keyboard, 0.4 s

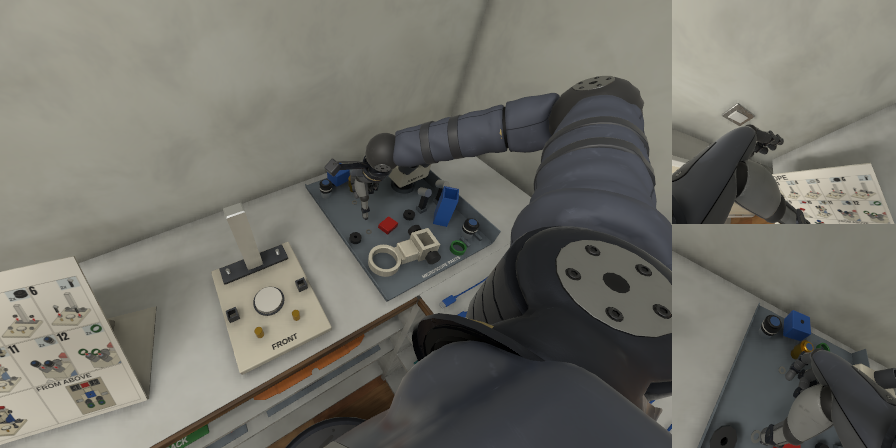R 64 579 546, 4 98 -18, -23 19 96, 45, tips 16 4 126, 15 83 117, 6 44 75, -10 41 66, -21 39 60. L -475 201 177, 0 100 0, 65 0 -76, 96, tips 15 12 123, 21 -106 124, 4 -106 125, -13 -107 122, -28 -104 102. Base. Head -40 50. Camera 644, 0 77 64, 100 0 0

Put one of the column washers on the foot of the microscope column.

R> d4 r12 s9 i2 q8 j1 x16 thumb 1 12 -15 index 2 -9 -1
